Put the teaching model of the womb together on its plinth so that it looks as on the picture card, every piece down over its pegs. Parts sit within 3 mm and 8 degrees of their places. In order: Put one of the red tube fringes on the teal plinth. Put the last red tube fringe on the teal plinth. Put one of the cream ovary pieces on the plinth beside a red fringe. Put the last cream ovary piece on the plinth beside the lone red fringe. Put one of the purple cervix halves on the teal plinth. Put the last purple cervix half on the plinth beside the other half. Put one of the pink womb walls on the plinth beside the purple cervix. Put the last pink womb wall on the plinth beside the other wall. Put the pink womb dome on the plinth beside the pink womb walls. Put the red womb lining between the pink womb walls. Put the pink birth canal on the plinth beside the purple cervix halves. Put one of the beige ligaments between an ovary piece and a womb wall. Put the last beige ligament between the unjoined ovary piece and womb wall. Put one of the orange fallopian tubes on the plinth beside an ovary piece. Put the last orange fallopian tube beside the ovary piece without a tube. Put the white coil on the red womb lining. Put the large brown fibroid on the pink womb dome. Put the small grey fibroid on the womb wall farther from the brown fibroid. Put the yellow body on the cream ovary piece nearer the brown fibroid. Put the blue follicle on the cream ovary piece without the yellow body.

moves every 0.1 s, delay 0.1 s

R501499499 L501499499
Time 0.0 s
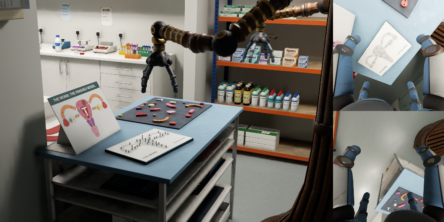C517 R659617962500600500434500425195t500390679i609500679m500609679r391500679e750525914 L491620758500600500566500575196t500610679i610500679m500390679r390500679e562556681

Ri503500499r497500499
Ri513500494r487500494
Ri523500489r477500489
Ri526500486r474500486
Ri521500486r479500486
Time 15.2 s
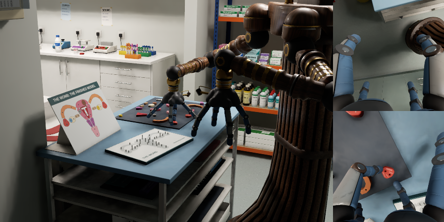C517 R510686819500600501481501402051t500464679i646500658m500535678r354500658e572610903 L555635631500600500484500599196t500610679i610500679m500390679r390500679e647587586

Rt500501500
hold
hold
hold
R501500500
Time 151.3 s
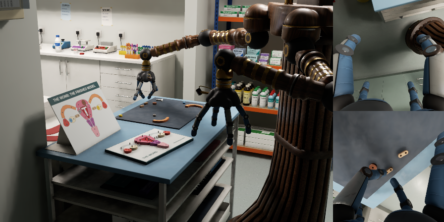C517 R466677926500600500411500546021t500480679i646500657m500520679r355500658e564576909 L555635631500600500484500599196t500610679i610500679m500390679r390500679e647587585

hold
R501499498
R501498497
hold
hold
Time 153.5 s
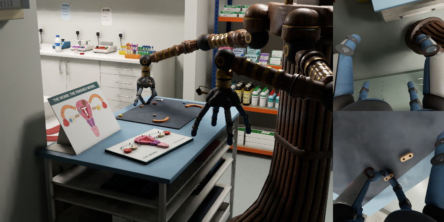C517 R465687926500600500410500544011t500485679i645500658m500516679r355500658e563583906 L555635631500600500484500599196t500610679i610500679m500390679r390500679e647587585

Rt500503499i493500506m500495498r508500506
Ri492500506m500497499r507500505
Ri494500504r506500504
Ri495500503r504500503
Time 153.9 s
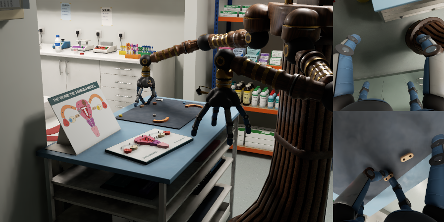C517 R466687926500600500410500544010t500486679i637500665m500515679r364500665e563583906 L555635631500600500484500599196t500610679i610500679m500390679r390500679e647587585

Ri496500503
Rt500504498m500496498r502500502
R501493500i496500503m500495497r504500503
R501486499t500505497i495500503m500494497r505500503e498490501
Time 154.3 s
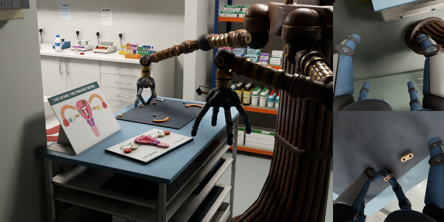C517 R465687926500600500410500544009t500486679i633500668m500515679r367500668e563583907 L555635631500600500484500599196t500610679i610500679m500390679r390500679e647587585

R502479494i495500503r505500503
R503475486i496500503r504500502
R505477470500501500500
R508483453t500504498i497500501r502500502e507485506
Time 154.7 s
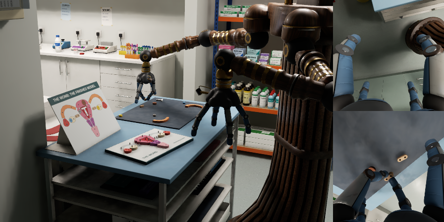C517 R466677919500600500410500545009t500487678i628500671m500515679r373500671e566575910 L555635631500600500484500599196t500610679i610500679m500390679r390500679e647588585

R509490442e503485503
R509495439e497489499
R508497438499501500500e494494497
R509499438r499500499e493497496
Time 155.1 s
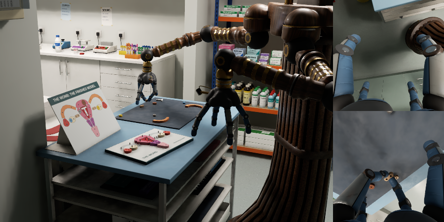C517 R469675893499600501411499545009t500486678i625500672m500515679r374500672e567569911 L555635631500600500484500599196t500610679i610500679m500390679r390500679e647587585

R510499438e490498494
R509499439499501499500e486497491
R509500439i500500501m499494497r502500501e483499489
R509500438e479501486
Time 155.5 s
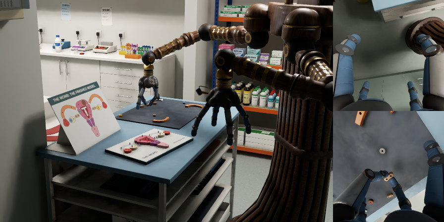C517 R473675866500600501412499547009t500486678i626500672m500515679r373500672e562568908 L555635631500600500484500599196t500610679i610500679m500390679r390500679e647588585

R509499438499500500500e479500485
R509498439499501500500e476501482
R509499439e475504480
R509499439e474505478
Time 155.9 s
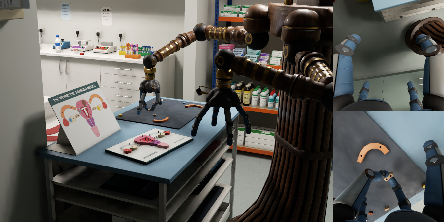C517 R476675838500600500412500548009t500486678i625500673m500515679r375500672e552568901 L555635631500600500484500599196t500610679i610500679m500390679r390500679e647588585

R509499439e473506475
R509500439500501500500e471506472
R509500439e470506468
R509499439499501500500e473507469
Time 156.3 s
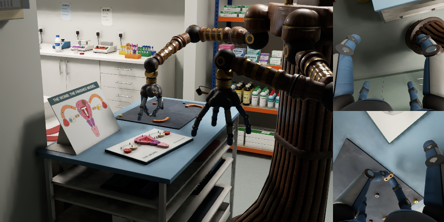C517 R480675811500600501413500549009t500486678i625500673m500515679r375500672e540570889 L556636631500600500484500599196t500610679i610500679m500390679r390500679e647588585

R509497440e472507464
R510500440e472507461
R508499440e473506459
R509500440499501500500e475509457
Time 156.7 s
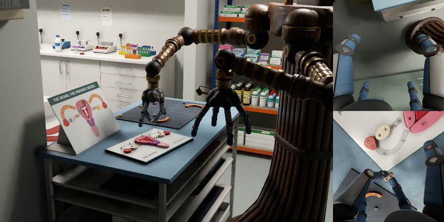C517 R483675784500600500413500549009t500486678i625500673m500515679r375500672e528571872 L556636631500600500484500599196t500610679i610500679m500390679r390500679e647588585

R509501441e477510455
R509503443e479511453
R507506454e484512459
R505509468e490510471
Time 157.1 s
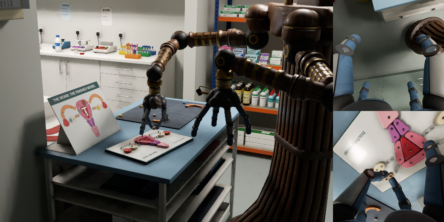C517 R486676759501600501413500550009t500486678i625500673m500515679r375500672e519575854 L555636630500600500484500599196t500610679i610500679m500390679r390500679e647588585

R503511485499501501500
R502512497
R501508501
hold
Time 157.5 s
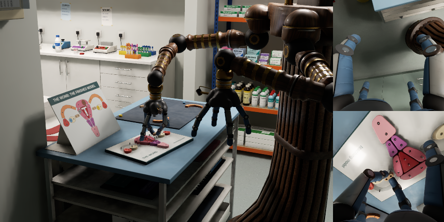C517 R487681755500600500414500551009t500486678i625500673m500515679r375500672e518579850 L555635631500600500484500599196t500610679i610500679m500390679r390500679e647588585

hold
hold
hold
R501499503
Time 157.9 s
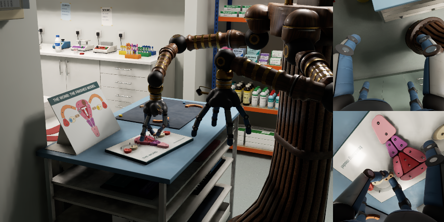C517 R487681755500600500414500551009t500486678i625500673m500515679r375500672e518579850 L556636631500600500484500599196t500610679i610500679m500390679r390500679e647588585

R501500504
hold
hold
R502500500500501500500
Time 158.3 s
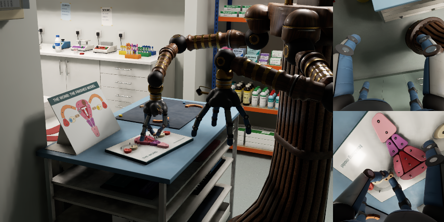C517 R487682755500600500414500551009t500486678i625500673m500515679r375500672e518579850 L555635631500600500484500599196t500610679i610500679m500390679r390500679e647588585

hold
R501500501500501500500
hold
R501503501
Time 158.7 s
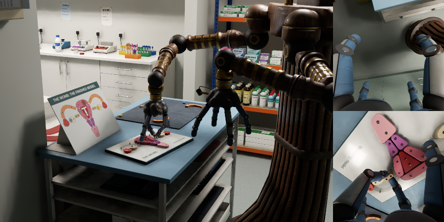C517 R487682755500600500415500552009t500486678i625500673m500515679r375500672e518579850 L555636631500600500484500599196t500610679i610500679m500390679r390500679e647588585

R501506501
R501507501m501494497
R501506501
R501504501
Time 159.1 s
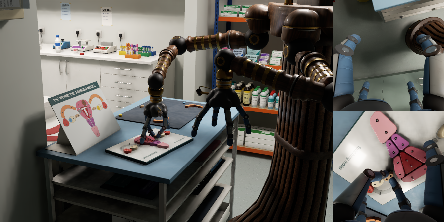C517 R487685755500600500415500552009t500486678i625500673m501515679r375500672e518581850 L555636631500600500484500599196t500610679i610500679m500390679r390500679e647588585

hold
hold
Rt500503498m500496498
Rt500501499m500499499
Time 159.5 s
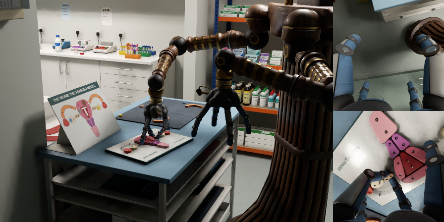C517 R487685755500600500415500552009t500486678i625500673m501515679r375500672e518581850 L556636631500600500484500599196t500610679i610500679m500390679r390500679e647588585

Rt500499500m500501500
Rt500499500m500501500
Rt500498500m500502500
Rt500498500m500503500
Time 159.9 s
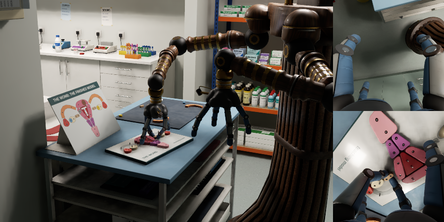C517 R487685755500600500415500552012t500484678i625500673m501516679r375500672e518581850 L555636631500600500484500599196t500610679i610500679m500390679r390500679e647588585

Rt500497500m500504500
Rt500497500i508500495r492500495
R501498501i514500491r486500491
R501492501i515500489r484500489
